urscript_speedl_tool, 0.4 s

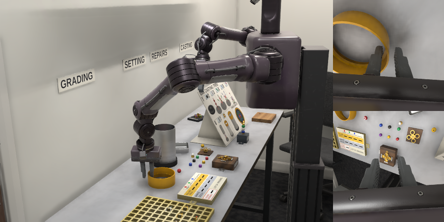R 148 394 1765, -9 89 -44, 21 45 87, 30. L -89 663 1434, 3 98 17, -99 0 15, 20. Base. Camera 696, -1 27 96, 100 2 0

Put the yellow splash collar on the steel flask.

speedl(in_tool([0.000, 0.000, 0.000, 0.00, 0.00, 0.00]), a=5) # right
rq_move(185) # right
speedl(in_tool([0.000, -0.001, 0.001, 0.00, 0.00, 0.00]), a=5) # left
rq_move(255) # left
set_base([0.000, 0.000, 0.000])
